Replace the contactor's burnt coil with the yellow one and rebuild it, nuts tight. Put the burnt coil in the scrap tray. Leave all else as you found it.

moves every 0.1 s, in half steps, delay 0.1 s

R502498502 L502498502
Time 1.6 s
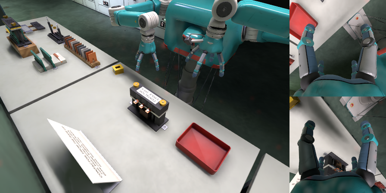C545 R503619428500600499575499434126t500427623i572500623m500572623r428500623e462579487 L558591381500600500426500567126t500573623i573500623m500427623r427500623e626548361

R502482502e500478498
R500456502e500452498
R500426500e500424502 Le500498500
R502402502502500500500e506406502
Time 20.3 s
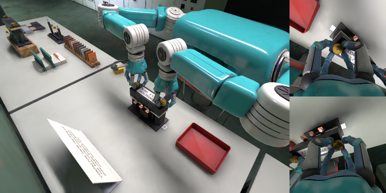C545 R491615382500600500557500582031t500478623i522500623m500522623r478500623e458565446 L518615356500600500410500455032t500522623i522500623m500478623r478500623e560561297

R502496502500620502500 L502498502500618500500
R502496500498620502500 L502496502500618500500
R502498502498620502500 L502498502500620500500
R502498502500620500500e502484502 L500498500500618500500
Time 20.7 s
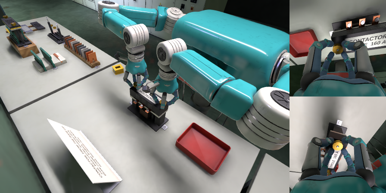C545 R491614382500600500600501508031t500478623i522500623m500522623r478500623e458563446 L518615356500600500408500540032t500523623i523500623m500477623r478500623e559564297

R502498500500622500500 L502498500500620500500
R502496500500620502500 L502496502500618500500
R500496502500620502500 L502496502500618500500
R500498502500620500500 L502498502500620500500
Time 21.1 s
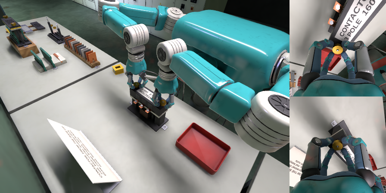C545 R491614382500600500569500427031t500478623i522500623m500522623r478500623e458560446 L518615356499600500473500596032t500523623i523500623m500477623r478500623e559566296

R502498502500620500500 L502498502498620498500
R502498500500620502500e504482498 L500498502498620498500
R502496502500620502500 L500498502500618500500
R502496502500620502500 L502498500502618500500
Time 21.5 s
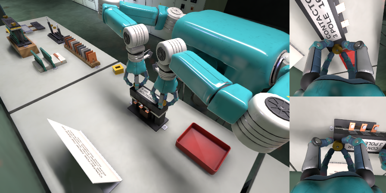C545 R491615382500600500487500401031t500478623i522500623m500522623r478500623e459557446 L518616356500600500557500582032t500523623i523500623m500477623r478500623e559568297

R502498500498620502500 L502496500500618500500
R500498500498620502500 L500496500498618500500
R500498502500620500500e504482502 L502498502498620500500
R502496502500620500500 L502498502500620498500
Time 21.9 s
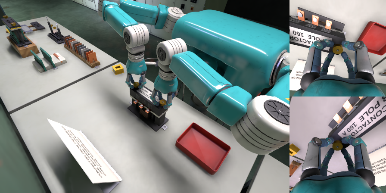C545 R491615382500600500415500448031t500478623i522500623m500522623r478500623e459555446 L518615356499600500600501509032t500523623i523500623m500477623r478500623e559569297

R502496502500620502500 L502498502500620498500
R502498502500620502500 L502498500500610500500
R502498502500620502500 L502496502500570500500
R502496500500612502500
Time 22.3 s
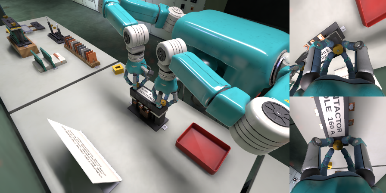C545 R491615382500600500406500534031t500478623i522500623m500522623r478500623e460552446 L518616356499600500574501433032t500523623i523500623m500477623r478500623e559570297

R500496500498570500500
R500498502498526500500 L500498500
R502498502500504500500
hold
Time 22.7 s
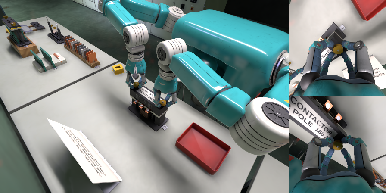C545 R491615382500600500428500570031t500478623i522500623m500522623r478500623e460551447 L518615356500600500571500430032t500523623i523500623m500477623r478500623e559570297

R502496500500498500500t500504500i496500500m500496500r504500500 Lt500495500i496500500m500505500r505500500
R500498502500488500500t500505500i495500500m500495500r505500500 L502498502t500494500i495500500m500506500
R500498502500472500500t500505500i495500500m500495500 Li495500500r506500500
R502498500500436500500t500505500i495500500m500495500r505500500e500502498 L502498502500490500500t500498500i495500500m500506500r506500500
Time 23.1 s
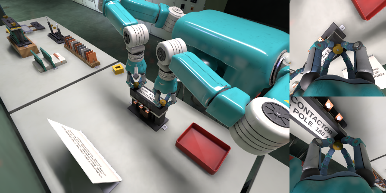C545 R491615382500600500424500565025t500481623i519500623m500519623r481500623e460551447 L518615356500600500571500430024t500519624i520500623m500481624r481500624e559570297

R502498502500402500500t500502499i498500499m500498499r502500499 L502498502500472500500t500500499i495500499m500501499r501500499
R502498502500386498500t500506497i491500496m500490496r509500496 L502498502500436500500t500493497i493500497m500509496r509500496
R502498502500384498500t500511494i484500491m500483491r516500491 L502498502500402500500t500488494i486500492m500516491r516500491
R502496502500382500500t500514493i480500489m500480489r519500490 L502498500500386500500i487500493m500515492r516500492
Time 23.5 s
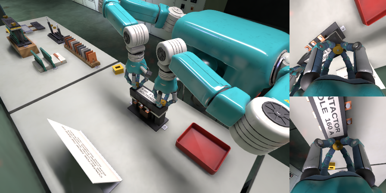C545 R491615382500600500400500500022t500482623i518500623m500518623r482500623e459554447 L518616356500600500591500457022t500518623i517500623m500483623r482500624e558570297

R502496502500382500500e498510498 L502496502500384502500
R502496502500382498500 L502496502500384502500t500490496
R502496500500382498500 L502496502500382502500
R502496500500382500500 L502496502500382500500
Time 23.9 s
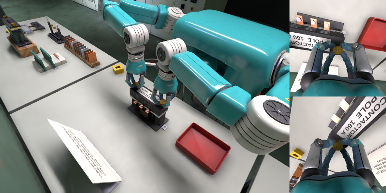C545 R491615382500600500436500423020t500483623i517500623m500517623r483500622e459557447 L518616356500600500591500541021t500517623i517500623m500483623r483500623e559568297

R502496502500382500500e498508500 L502496502500382500500
R502496502500382498500 L502496502500382502500t500490495i487500493m500516492r516500492
R502496502500380498500 L502496502500382502500i488500494m500515493r515500493
R502496502500382500500 L502496502500382500500
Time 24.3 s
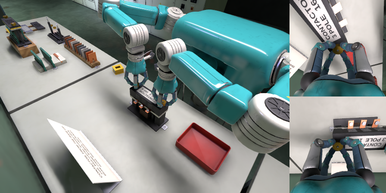C545 R491615382500600500518500402020t500483623i517500623m500517623r483500622e458560446 L518616356500600500527500596021t500517623i517500623m500483623r483500623e559567296

R502496500500382500500 L502496502500382500500
R502496502500382500500e500506498 L504496502500382502500
R502496502500382498500 L504496502500382502500
R502496500500382498500 L502496502500382500500i486500493m499516492
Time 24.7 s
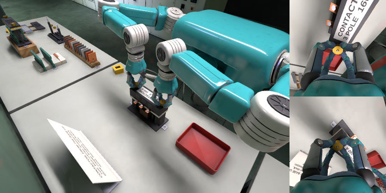C545 R491615382500600500587500450020t500483623i517500623m500517623r483500622e458562446 L518616356499600500444499583021t500517623i517500623m500483623r483500623e559565296

R502496502500380500500 L502496502500382500500t500488494i484500492m499517491r517500492
R502496502500382500500 L502496502500382500500t500489495i486500493m499515492r515500493
R502496500500382500500e500504498 L502496502500382500500t500488494i484500492m499517491r517500491
R502496502500382498500 L502496502498382500500t500490495i487500493m499514493r514500493
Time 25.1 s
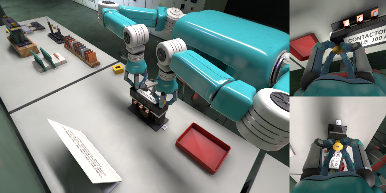C545 R491615382500600500594500534020t500483623i517500623m500517623r483500622e458564446 L518616356500600501401500511020t500517623i517500623m500483623r483500623e559563296

R502496502500382498500 L502496502498382502500
R502496500500380500500 L502496502500382502500
R502496502500380500500 L502496502500382500500i487500494
R502496502500382498500 L502496502500382500500
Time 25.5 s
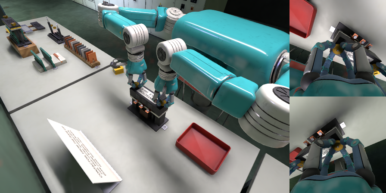C545 R491615382500600500534500594020t500483623i517500623m500517623r483500622e457567446 L518615356500600500427500431021t500517623i517500622m500483623r483500623e560560297

R502496500500390498500e500506498 L502496502500382500500
R502496500500430500500 L502496502500382502500
L502498502500390502500
R502496502500496500500 L502498502500432500500
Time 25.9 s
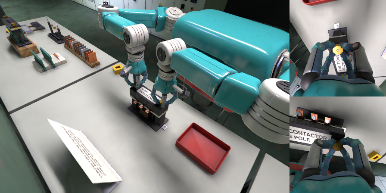C545 R491615382500600500472500596020t500483623i517500623m500517623r483500622e457568445 L518615356499600500505500400021t500517623i517500623m500483623r483500623e560557297

L502496502500474500500
hold
L502498502500500500500
hold
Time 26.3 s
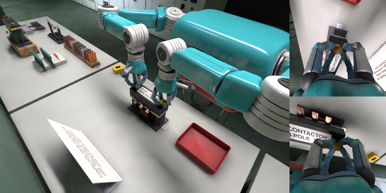C545 R491614382500600500471500596020t500483623i517500623m500517623r483500622e457568446 L518616356500600500526500403020t500517623i517500623m500483623r483500623e560556297

hold
hold
R504494502
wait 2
Rt500507497i490500496m500490496r509500496 L502496502500502500500t500495498i493500497m500507497r507500497
Rt500499500i499500500m500499500r501500500 L502496502500506500500t500499500i499500500m500501500r501500500
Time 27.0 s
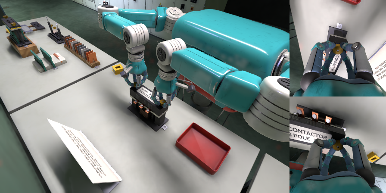C545 R491614382500600500471500596021t500483623i517500623m500517623r483500622e457568446 L518615356500600500525500403021t500517623i517500623m500483623r483500623e560556297

R502494502500502500500t500498500i501500500m500501500r499500500 L502498502500512500500t500502500i502500500m500499500r499500500
R502496502500506500500t500497500i502500500m500502500r497500500 L502498502500524500500t500503500i503500500m500497500r498500500
R502496502500512500500t500497499i503500499m500503499r496500499 L502498502500560500500t500504499i504500499m500496499r496500499
R502496502500524502500 L502498502500596500500i503500500
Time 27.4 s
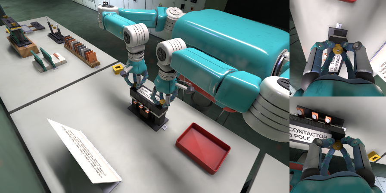C545 R491614382500600500476500597026t500480623i520500623m500519623r481500623e457568446 L518615356500600500502500400027t500521623i520500623m500481623r480500623e560557297

R502498500500560502500t500499500r498500500 L502498500500614500500t500502500m500497500r497500500
R500498500500596502500t500499500m500502500 L502496500500618500500
R500498502500614500500r499500501e500486506 L502496502500618500500i501500500
R502498502500618500500t500499500i501500500 L502498502498618500500
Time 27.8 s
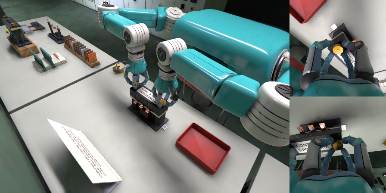C545 R491614382500600500536500593030t500478623i522500623m500522623r478500623e458566446 L518615356500600500426500433031t500523623i521500623m500478623r477500623e560560297

R502498502500618502500 L502498502498618500500
R502496500500618502500 L500496500500616500500
R502498502500618502500 L502498500500618498500
R500498502500618502500 L502498502500618498500
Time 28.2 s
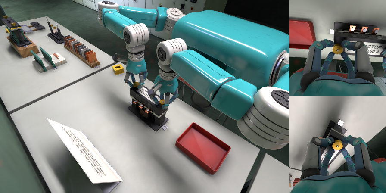C545 R491614382500600500595500533031t500478623i522500623m500522623r478500623e458564446 L518615356500600500401500513031t500523623i522500623m500478623r477500623e559563297

R500498502500618502500 L502498502500618500500
R502496500500618502500e502482500 L500496500500616500500
R502496500498618502500 L500496500500618500500
R502496500498618502500 L502498502500618500500
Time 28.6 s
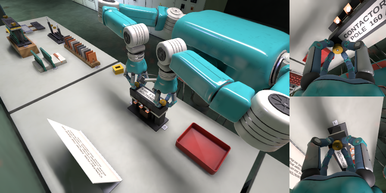C545 R491614382500600500585500448031t500478623i523500623m500522623r478500623e458561446 L518615356500600500447500585031t500523623i522500623m500478623r477500623e559565296

R500500502500618500500 L502500502500616500500
R500498502500618500500 L502498502500618500500
R502496502500618502500 L502496502500618498500
R502496502500618502500e504480500 L502496502500618500500
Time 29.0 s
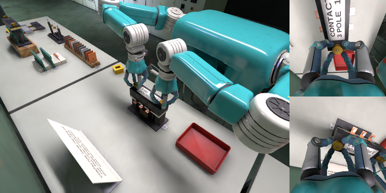C545 R491614382500600500515500401031t500478623i523500623m500522623r478500623e458559446 L518615356500600500530500595031t500523623i522500623m500478623r477500623e559567297

R502498502500618502500 L500498500500616500500
R502498502500620502500 L502498500498618500500
R502498500498618500500 L502498502498618500500
R500498502498616500500 L502498502500618498500
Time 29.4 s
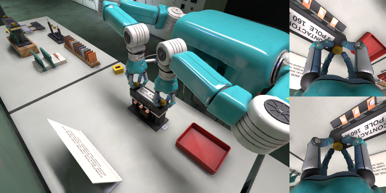C545 R491614382500600500434500425031t500478623i523500623m500522623r478500623e459556446 L518615356499600500592501539031t500523623i522500623m500478623r477500623e559569297

R500496502500618502500 L500496500500618498500
R502496500500618502500e506480498 L500496500500618500500
R502498500500618502500 L502498502500618500500
R502496502500618502500 L502498502500610498500
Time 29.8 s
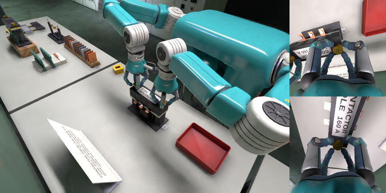C545 R491614382500600500400500502031t500478623i523500623m500522623r478500623e460552446 L518615356500600500589500454031t500523623i522500623m500478623r477500623e559570297

R500496502498618502500 L502498502500568500500
R500498502498610502500 L502498502500526500500
R502498502500572500500
hold
